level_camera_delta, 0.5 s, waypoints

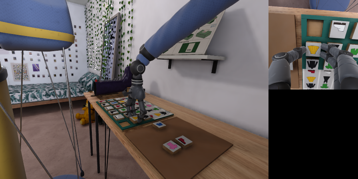R 19 301 624, 0 100 0, -54 0 84, 44, tips 0 -34 176, 15 33 178, -15 33 178. Camera 1083, 1 23 97, 100 -4 0

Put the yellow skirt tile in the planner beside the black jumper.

R500505501500500500486t500505499i500495499m500495499
